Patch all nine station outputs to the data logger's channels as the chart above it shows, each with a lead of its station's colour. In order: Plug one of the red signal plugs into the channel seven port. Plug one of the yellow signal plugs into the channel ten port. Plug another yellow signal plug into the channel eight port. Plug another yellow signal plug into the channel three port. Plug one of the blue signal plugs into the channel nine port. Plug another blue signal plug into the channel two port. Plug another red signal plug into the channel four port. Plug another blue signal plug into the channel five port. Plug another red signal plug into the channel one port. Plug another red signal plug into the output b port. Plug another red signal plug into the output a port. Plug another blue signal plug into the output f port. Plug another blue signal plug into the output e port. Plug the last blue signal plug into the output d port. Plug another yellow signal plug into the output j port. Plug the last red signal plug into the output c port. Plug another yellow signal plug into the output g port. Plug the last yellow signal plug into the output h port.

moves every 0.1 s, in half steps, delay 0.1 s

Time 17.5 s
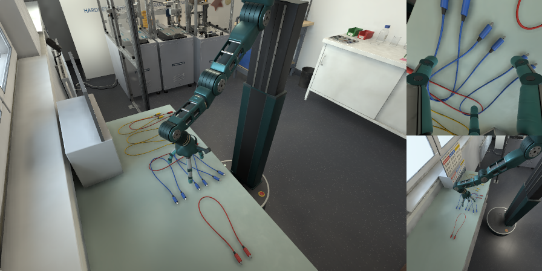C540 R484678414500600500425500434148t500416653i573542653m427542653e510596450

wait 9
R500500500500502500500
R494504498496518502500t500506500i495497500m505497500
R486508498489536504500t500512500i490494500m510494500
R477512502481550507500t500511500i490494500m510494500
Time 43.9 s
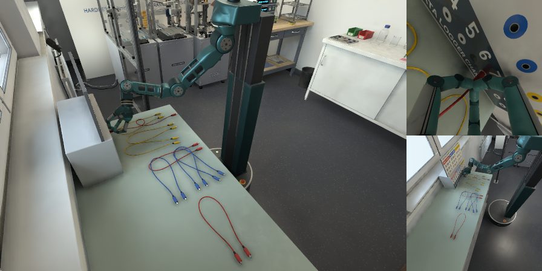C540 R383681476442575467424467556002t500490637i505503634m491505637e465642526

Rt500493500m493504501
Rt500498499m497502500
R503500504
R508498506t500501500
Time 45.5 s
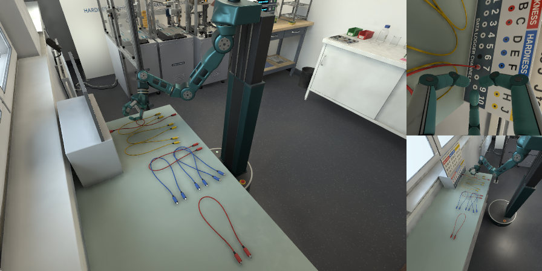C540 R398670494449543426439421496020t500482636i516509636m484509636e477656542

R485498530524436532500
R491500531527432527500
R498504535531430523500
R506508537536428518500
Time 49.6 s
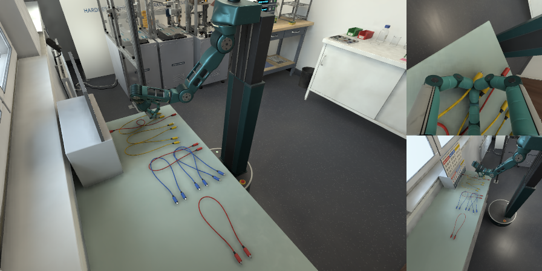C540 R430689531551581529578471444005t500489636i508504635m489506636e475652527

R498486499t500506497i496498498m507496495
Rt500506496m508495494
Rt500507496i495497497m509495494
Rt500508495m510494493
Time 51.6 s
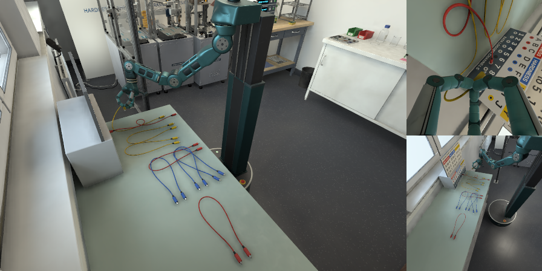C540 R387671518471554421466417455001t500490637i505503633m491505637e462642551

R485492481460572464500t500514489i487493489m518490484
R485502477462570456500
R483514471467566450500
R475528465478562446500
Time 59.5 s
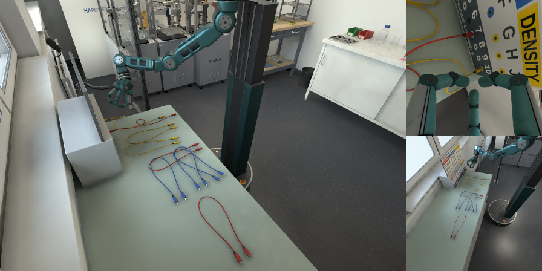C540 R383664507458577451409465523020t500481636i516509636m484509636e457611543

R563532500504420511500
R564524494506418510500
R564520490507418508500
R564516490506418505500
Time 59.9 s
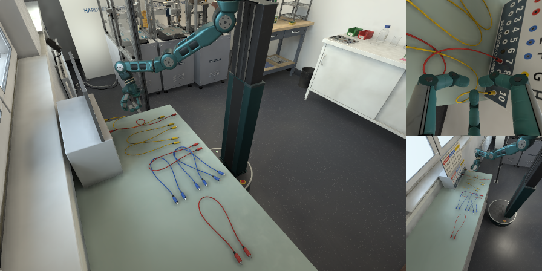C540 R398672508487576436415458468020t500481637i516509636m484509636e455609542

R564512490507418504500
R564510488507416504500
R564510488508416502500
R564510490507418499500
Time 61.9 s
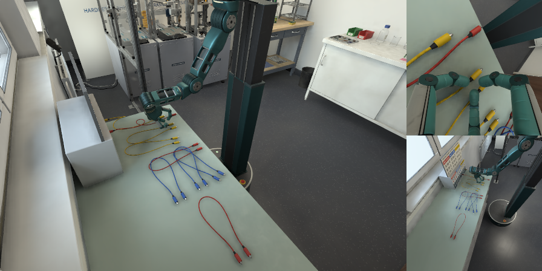C540 R450686504551580530578471445020t500481636i516509636m484509636e487631517

R520532510
R514524507t500504500i498499500m502499500
R507516504t500506500i496498500m504498500
R504514504
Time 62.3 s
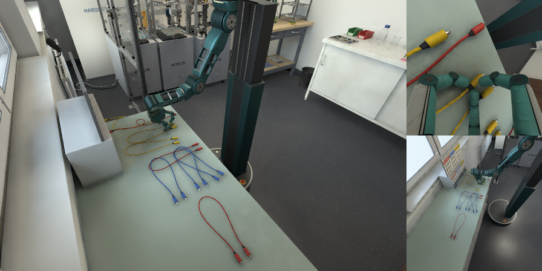C540 R454692506550581530580470447019t500482636i515509636m484509636e491634519

R504514504t500504500i496497500m504498500
R504512506503500499500t500504500i496497500m504498500
R504508506t500499500i499500500
R505502507m504498501
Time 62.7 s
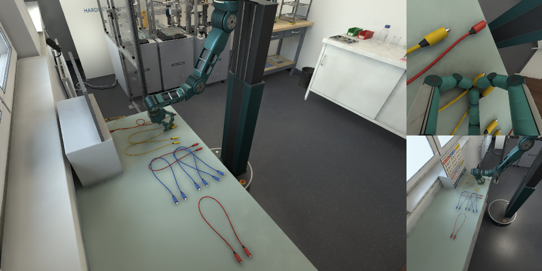C540 R453692505549582529580470448010t500488637i512507637m488507636e491634519

R504496506t500501499i499499499m501500500
R501492503t500504498i495497497m503498497
R498486499t500505497i495497496m503498496
R496482498t500505497i495497496m504498496
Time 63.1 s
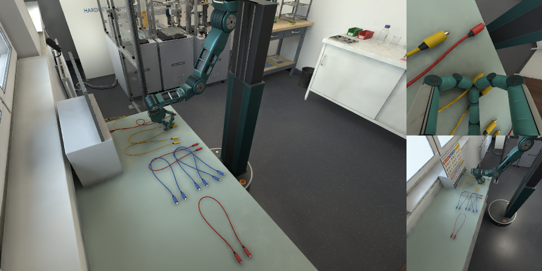C540 R454691506550581530580470447007t500488636i511506636m490506636e491634520

R496478498i496497497m505497496
R496478498t500505497m506497496
R498486499t500505497i497498498m507496495
Rt500506497i496498498
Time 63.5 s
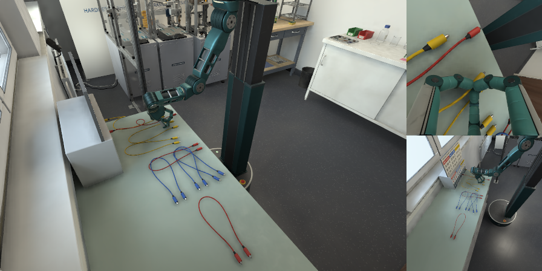C540 R453687506550581530580471447003t500490635i506504633m490506635e491634519

Rt500506496m508495494
Rt500507496i495497497m509495494
R498500499t500508495i494497496m510494493
R481488497496510500500i493496496
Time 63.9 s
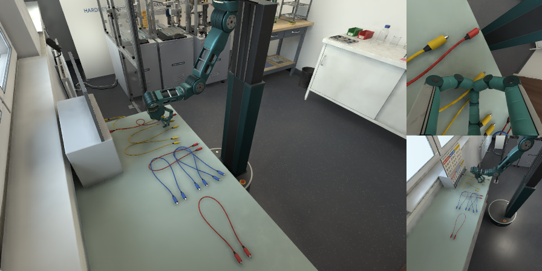C540 R453686506550581530580470447002t500490636i506503633m490506636e491634519

R458472494488524501500t500509494i493496495m511493491
R436466494481544502500
R420470495475562505500
R419478497475572505500t500510493i492495494m512493490
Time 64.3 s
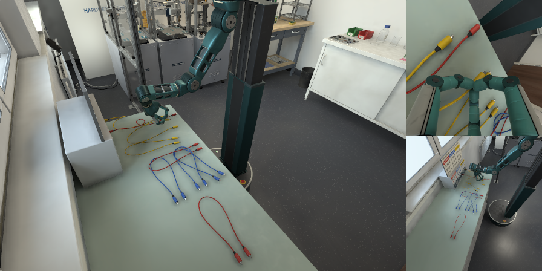C540 R445682504554583514569466436002t500490636i505503633m490506636e482629520

R428486497476576503500t500511492i490495493m514492489
R440492494478578500500t500512492i490494492m515492488
R446496491480580499500t500513491i489494491m515491487
R449498490481582497500i488493490m516491486
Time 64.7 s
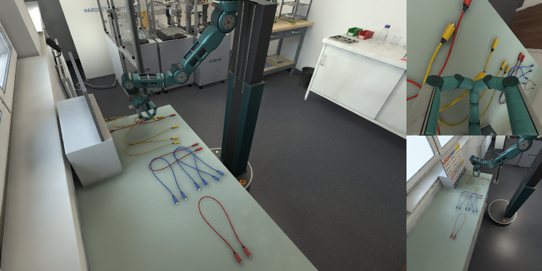C540 R429678502546583468526453415001t500490637i505503633m490506637e469621526

R447498489482582495500t500514490m517490485
R447496489486580493500
R447494489487580491500t500512491i490494492m514492488
R448492487488582489500t500511493i492495494m512493490
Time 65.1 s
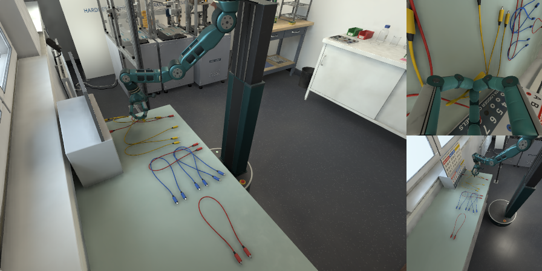C540 R416677498519575437472443423001t500490637i505503634m491505637e465620534

R450490488488582487500t500512492i490494493m514492489
R452490489490580484500t500511493i492495494m512493490
R454490485489580481500t500512491i490494492m514492488
R454488484490578479500t500511492i491495493m513493489
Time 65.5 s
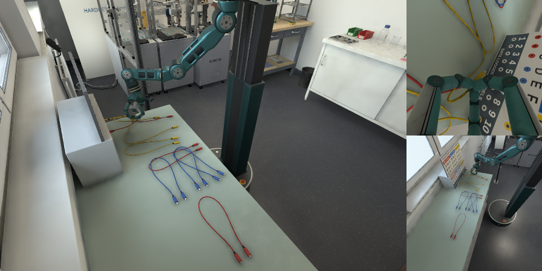C540 R404675495484570430428443460001t500490637i505503634m491505637e466621538

R455488482493578478500t500512491i490494492m514492488
R453482478493576478500t500511492i491495493m513493489
R450476475493572478500t500512492
R452474476495562484500t500511492
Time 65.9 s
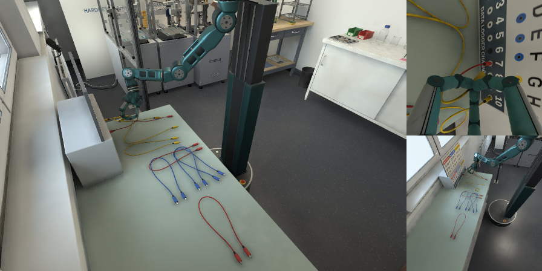C540 R393672491456571444411455513001t500490638i505503634m491505638e468623536

R460478477495550488500t500512491m513492488
R470482485495538493500t500511492m513492489
R482488491496524496500
R491494495498512499500
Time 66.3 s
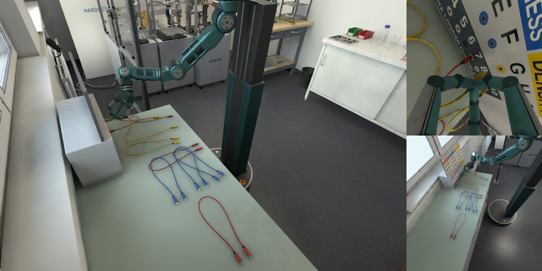C540 R384667487445574461420465548001t500490638i505503634m491505638e466620533

hold
hold
hold
R500506500e500508500
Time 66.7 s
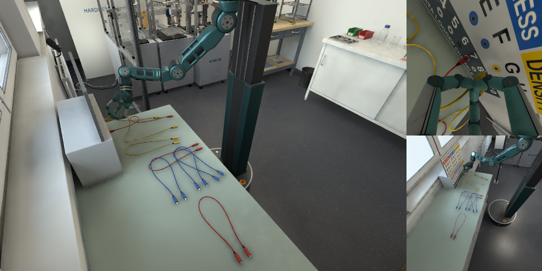C540 R382667487443574464422466553001t500490638i505503634m491505638e466620532

R500520500e500522500
R500536500e500534500
R500546500e500540500
R500550500e500540500
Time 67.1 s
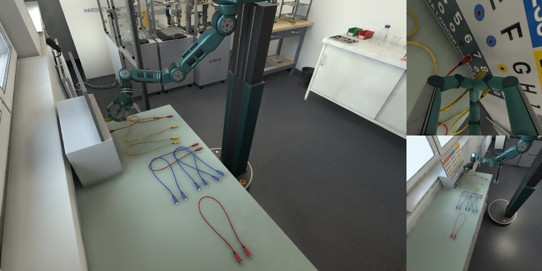C540 R382671487443574464422466553001t500490638i505503634m491505638e466624532

R500544500e500538500
R500532500e500536500
R500518500e500534500
hold
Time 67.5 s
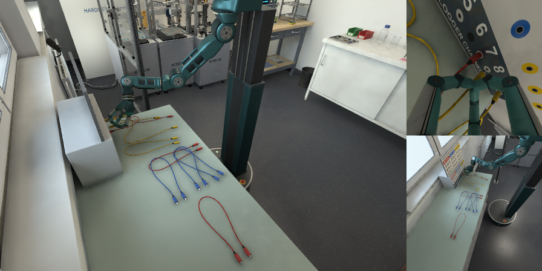C540 R382681487443574464422466553001t500490638i505503634m491505638e466632532

hold
hold
hold
hold
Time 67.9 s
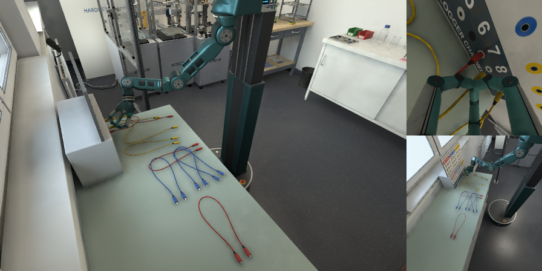C540 R382681487443574464422466553001t500490638i505503634m491505638e466635532

R498500499501502498500
R494500499502504496500
R490498497502506496500
R489498495502506496500
R491498495
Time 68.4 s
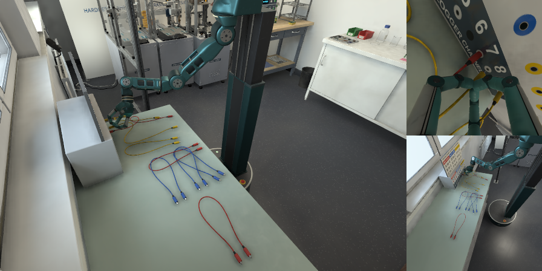C540 R381681486444575466423467555001t500490638i505503634m491505638e464633531

R491498495
R491500495
R492500494
R490498493t500512491i490494492m514492487
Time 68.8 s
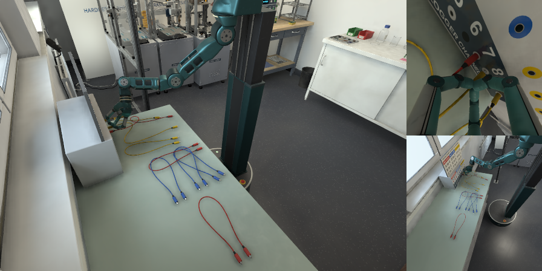C540 R379681486444576467423468555001t500490638i505503634m491505638e462630530

R486498493t500514489i488493490m516491485
R482498491t500515489i487492489m517490484
R483498489
R481498488
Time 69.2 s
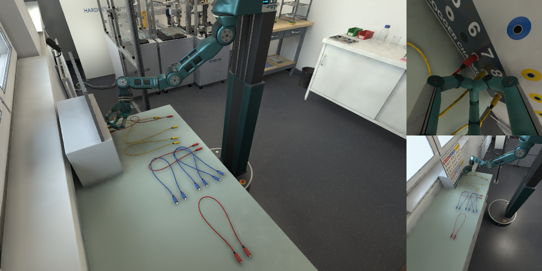C540 R379681485445577467423468555001t500490638i505503634m491505637e460628530

R480498487m518490484
hold
R488496492
R492496494
